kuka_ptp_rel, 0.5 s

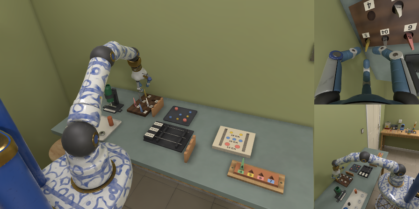R joints -23 59 -8 58 6 46 -117, 712 225 913, 30 7 -95, -67 72 -16, 32, tips 0 -24 147, 21 12 146, -21 12 146. Torso joints 559. Base. Camera -256 -523 1589, 69 47 -56, 51 -86 -10

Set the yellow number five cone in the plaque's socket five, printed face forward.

PTP_REL {A1 0.54, A2 4.11, A3 0.47, A4 -2.95, A5 -0.15, A6 -1.21, A7 0.12}
GRIP(21.1)
SET_thumb({thumb_x 0.0, thumb_y 7.5, thumb_z 0.3})
SET_index({index_x -4.3, index_y -2.9, index_z 0.1})
SET_middle({middle_x 5.5, middle_y -2.8, middle_z 0.1})
